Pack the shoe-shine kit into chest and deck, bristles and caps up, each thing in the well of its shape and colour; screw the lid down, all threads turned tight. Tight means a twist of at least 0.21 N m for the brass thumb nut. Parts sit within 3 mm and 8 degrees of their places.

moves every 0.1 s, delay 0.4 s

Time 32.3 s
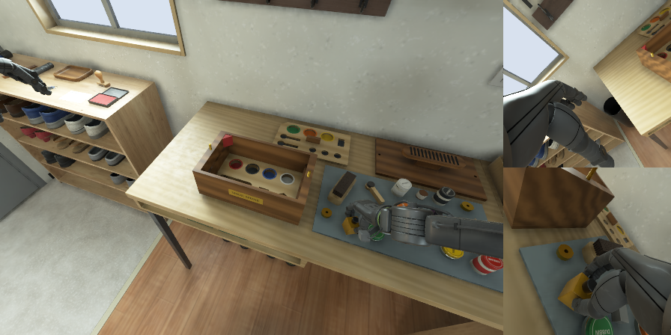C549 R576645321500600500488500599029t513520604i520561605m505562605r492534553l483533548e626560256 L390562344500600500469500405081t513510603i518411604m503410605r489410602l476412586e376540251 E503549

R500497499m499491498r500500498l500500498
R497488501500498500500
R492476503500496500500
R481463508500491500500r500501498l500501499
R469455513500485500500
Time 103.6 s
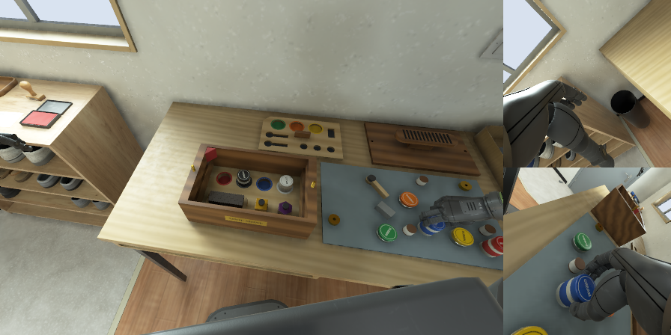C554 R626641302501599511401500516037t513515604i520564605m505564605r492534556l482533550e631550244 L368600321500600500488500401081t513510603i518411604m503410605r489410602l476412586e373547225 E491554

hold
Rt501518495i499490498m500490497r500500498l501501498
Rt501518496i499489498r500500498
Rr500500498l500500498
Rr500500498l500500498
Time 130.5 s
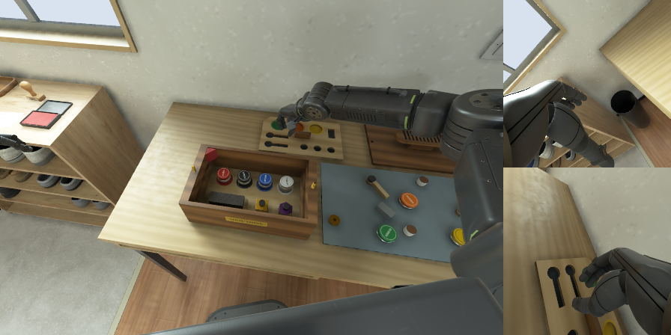C554 R533630378504600502453500588023t513521605i520557605m506557605r492534556l483533550e591559306 L368600321500600500488500401081t513510603i518411604m503410605r489410602l476412586e373547225 E491554

R525512516500526501500
R524512516501525501500
R521512513501521501500
R517511510501517501500
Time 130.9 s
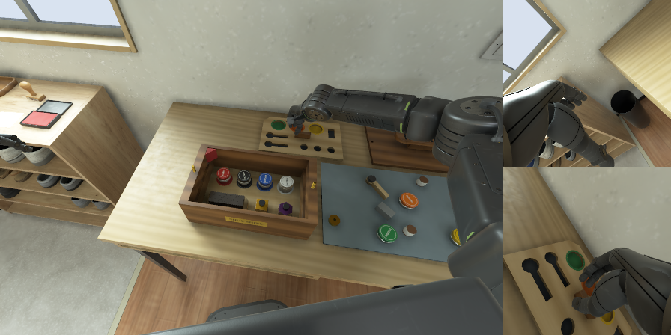C554 R542634384502600500483500599023t513521605i520557605m506557605r492534556l483533550e589562307 L368600321500600500488500401081t513510603i518411604m503410605r489410602l476412586e373547225 E491554

hold
R506504502
hold
hold
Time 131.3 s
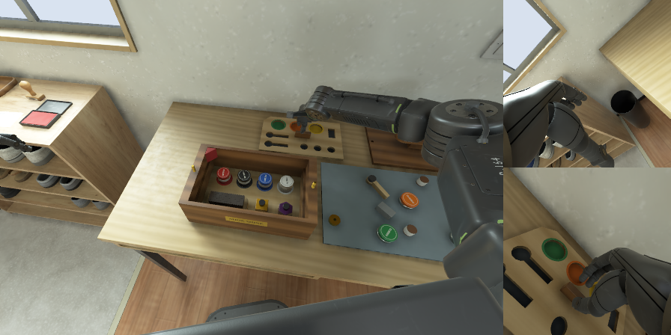C555 R549638389500600500508500600023t513521605i520557605m506557605r492534556l483533550e586565308 L368600321500600500488500401081t513510603i518411604m503410605r489410602l476412586e373547224 E491554

hold
R501507499
R501514500t500504500i500498500m500497500
R500521500t500505499i500499500m500498499r500500499
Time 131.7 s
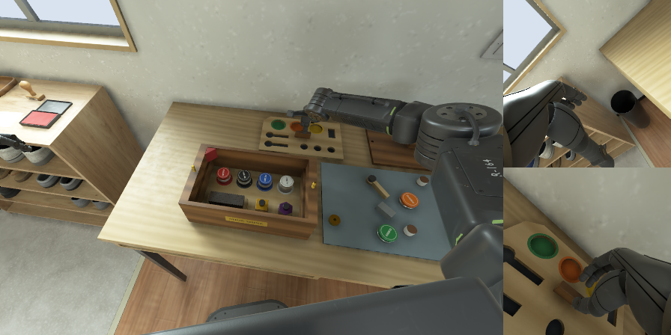C554 R551639390500600500515500599023t513521605i520557605m506557605r492534556l483533550e585566308 L368600321500600500488500401081t513510603i518411604m503410605r489410602l476412586e373547224 E491554

R501523499500501500500t501509497i499496499m500496498r500500498l500500499
R500518499t500501500i500499500m500499500r499500500l499500500
Rt500504499i500498500m500498500r499500500l500500499
Rt500509498i500496499m499496499r500500498l500501498
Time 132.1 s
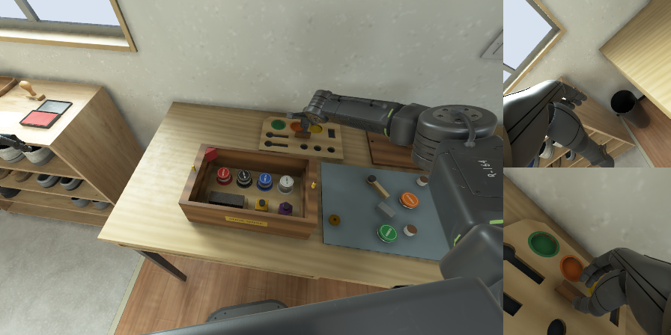C554 R551642390500600500515500599021t513523605i520556605m506556606r492534556l483533550e585567308 L368600321500600500488500401081t513510603i518411604m503410605r489410602l476412586e373547225 E491554

Ri499496499
Rt501511497i499496499m500496499l501500498
Rt501510497i499496499m500495498r500500498l501500498
Rt501511497i500495499m500494498r500500498
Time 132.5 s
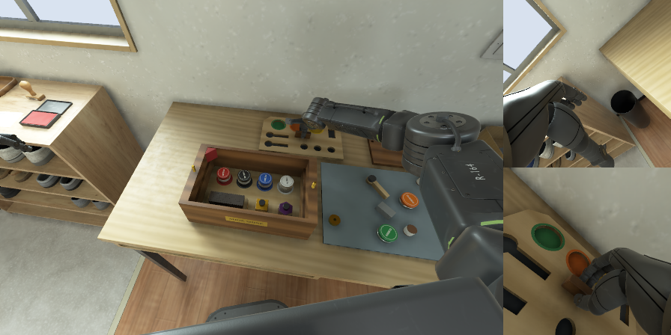C554 R550647390500600500516500599013t513528604i520553605m505552604r491534555l482533549e582571308 L368600321500600500488500401081t513510603i518411604m503410605r489410602l476412586e373547225 E491554

Rr500500498l500500498
R501500499t501511496m500493498r500500498l500500498
Rt501512496i499495498r500500498
Rr500500498l500501498
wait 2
Rr500501499l500501499
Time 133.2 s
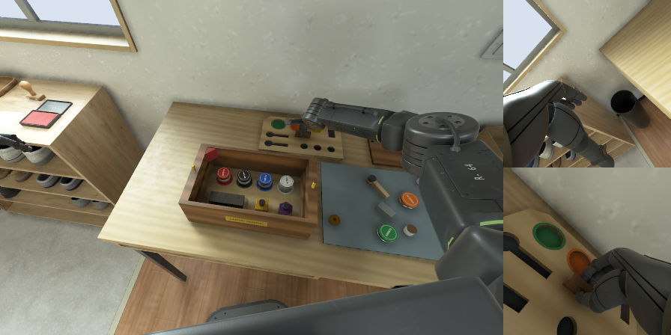C554 R550647390500600500516500599009t513530604i520551605m505551605r492534550l482533545e582571308 L368600321500600500488500401081t513510603i518411604m503410605r489410602l476412586e373547225 E491554

R501494499
R501483499e505488501
R500468497
R498452494501500501500m499493497r500501499
R493445487502500502500
R486445478503500503500
R480449469504500503500
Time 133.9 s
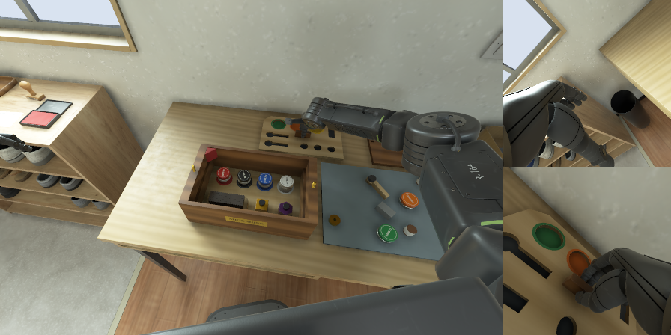C555 R550645390500600500516500599009t513530604i520551604m506551605r492534548l482535543e583568308 L368600321500600500488500401081t513510603i518411604m503410605r489410602l476412586e373547224 E491554

R476452464505500503500e521479492
R474455461506500504500e520481491
R473456460506500504500e515482493
R472458458506501504500
